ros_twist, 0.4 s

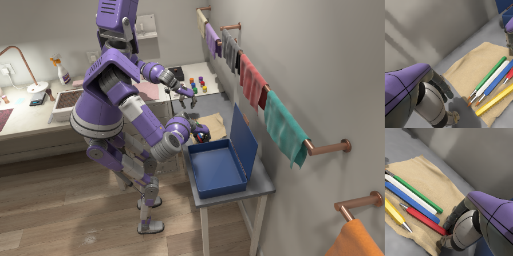R 389 -72 736, 0 0 -100, 97 25 0, 11, tips 15 34 125, 21 60 126, 4 59 126, -13 59 122. L 358 151 809, 0 0 -100, -99 10 0, 26, tips 15 -26 124, 21 -67 125, 4 -67 125, -13 -68 122. Base. Camera 232 -1137 1757, 8 75 -65, 99 -16 -6

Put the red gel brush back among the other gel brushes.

right_twist: {linear: {x: 0.000, y: 0.000, z: 0.000}, angular: {x: 0.00, y: 0.00, z: 0.00}}
right_gripper: {position: 0.000}
right_thumb: {thumb_x: 0.003, thumb_y: 0.020, thumb_z: -0.006}
right_index: {index_x: 0.000, index_y: -0.011, index_z: -0.004}
right_middle: {middle_x: 0.000, middle_y: -0.004, middle_z: -0.002}
right_ring: {ring_x: 0.000, ring_y: -0.014, ring_z: -0.001}
left_twist: {linear: {x: 0.000, y: 0.000, z: 0.000}, angular: {x: 0.00, y: 0.00, z: 0.00}}
left_gripper: {position: 0.026}
left_thumb: {thumb_x: 0.000, thumb_y: 0.000, thumb_z: 0.000}
left_index: {index_x: 0.000, index_y: 0.000, index_z: 0.000}
left_middle: {middle_x: 0.000, middle_y: 0.000, middle_z: 0.000}
left_ring: {ring_x: 0.000, ring_y: 0.000, ring_z: 0.000}
cmd_vel: {linear: {x: 0.000, y: 0.000}, angular: {z: 0.000}}
